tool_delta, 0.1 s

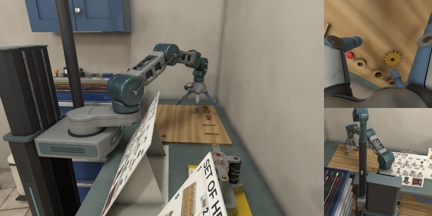R 213 422 1122, 0 100 0, 18 0 98, 104, tips 0 -59 157, 124 0 138, 0 63 158, -124 0 138. Base. Camera 1292, 0 36 93, 100 0 0

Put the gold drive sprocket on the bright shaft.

R502508504500499505480t500512500i500500500m500489500r499500500
